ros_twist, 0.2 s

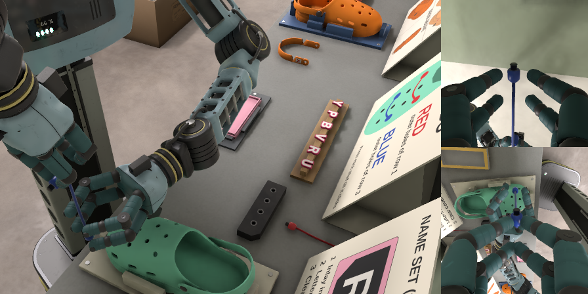R 441 -178 314, -7 24 -97, -96 -29 0, 6, tips 19 -8 129, 19 14 131, -19 4 130, -19 -5 130. L 440 -179 190, 7 -100 -5, 100 7 -1, 28, tips 18 22 131, 19 -22 131, -19 -22 131, -19 22 131. Base. Camera 853 -295 718, -53 48 -69, 67 74 0

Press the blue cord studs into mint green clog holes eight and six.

right_twist: {linear: {x: 0.000, y: 0.000, z: 0.000}, angular: {x: 0.00, y: 0.00, z: 0.00}}
right_gripper: {position: 0.000}
right_thumb: {thumb_x: 0.000, thumb_y: 0.000, thumb_z: 0.000}
right_index: {index_x: 0.000, index_y: 0.000, index_z: 0.000}
right_middle: {middle_x: 0.000, middle_y: 0.000, middle_z: 0.000}
right_ring: {ring_x: 0.000, ring_y: 0.000, ring_z: 0.000}
left_twist: {linear: {x: 0.000, y: 0.000, z: 0.000}, angular: {x: 0.00, y: 0.00, z: 0.00}}
left_gripper: {position: 0.028}
left_thumb: {thumb_x: 0.000, thumb_y: 0.000, thumb_z: 0.000}
left_index: {index_x: 0.000, index_y: 0.000, index_z: 0.000}
left_middle: {middle_x: 0.000, middle_y: 0.000, middle_z: 0.000}
left_ring: {ring_x: 0.000, ring_y: 0.000, ring_z: 0.000}
cmd_vel: {linear: {x: 0.000, y: 0.000}, angular: {z: 0.00}}
